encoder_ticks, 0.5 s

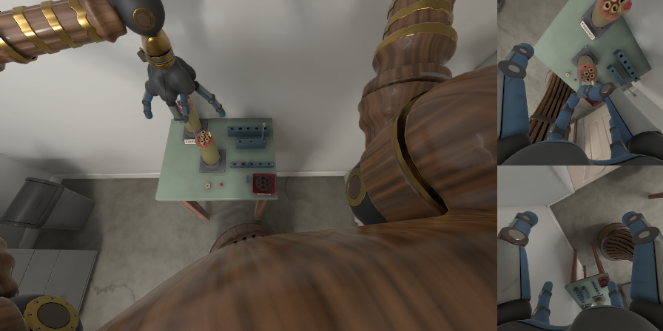R joints 30 107 84 116 72 87 -57, 108 -751 427, 0 0 -100, 0 100 0, 195, tips 0 -110 179, 109 0 179, 0 109 179, -109 0 179. L joints 29 96 -86 118 -83 91 70, 544 12 358, 0 1 -100, 95 -32 -1, 6, tips 0 12 178, 116 0 177, 0 -14 178, -116 0 177. Torso joints 466. Base. Camera 93 -25 828, 40 -16 -90, -37 -93 0
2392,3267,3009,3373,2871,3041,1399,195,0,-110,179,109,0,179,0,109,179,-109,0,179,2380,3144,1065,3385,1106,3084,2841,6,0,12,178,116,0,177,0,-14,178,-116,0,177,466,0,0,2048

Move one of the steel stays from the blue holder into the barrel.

2392,3269,3007,3372,2868,3043,1400,195,0,-110,179,109,0,179,0,109,179,-109,0,179,2369,3079,967,3387,1002,3033,2851,0,0,-3,168,115,0,177,0,10,163,-116,0,177,464,0,0,2048
